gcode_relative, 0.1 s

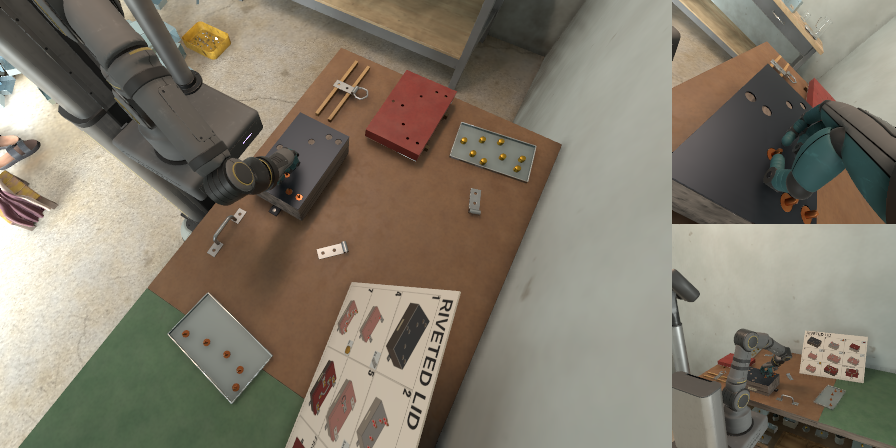R 390 35 78, -2 13 -99, 10 99 12, 6, tips 15 26 90, 15 53 92, 5 36 61. Base. Camera 675 -208 702, -19 29 -94, 85 52 -1

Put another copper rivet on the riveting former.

G91 G1 X2.0 Y-19.1 Z8.1 A0.4 B0.6 C-5.0 S6.1
